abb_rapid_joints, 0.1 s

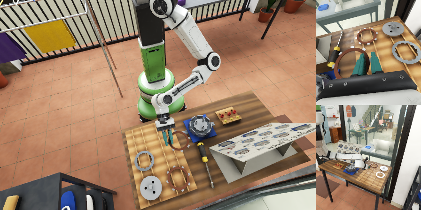R joints -56 45 114 115 10 -71 107, 784 -137 87, 80 -6 -60, -6 -100 1, 19. Torso joints 588. Base. Camera 1072 -222 884, -55 10 -83, 28 96 -7
MoveAbsJ [-56.2,44.9,114.4,114.7,9.8,-70.6,107.2], vmax, fine, tool0;
g_MoveTo 18.6;
Set_torso [588.3];
Set_base [0.0,0.0,0.0];

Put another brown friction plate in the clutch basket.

MoveAbsJ [-59.7,42.2,114.1,116.8,12.9,-78.6,105.3], vmax, fine, tool0;
g_MoveTo 15.0;
Set_base [0.0,-0.1,0.0];
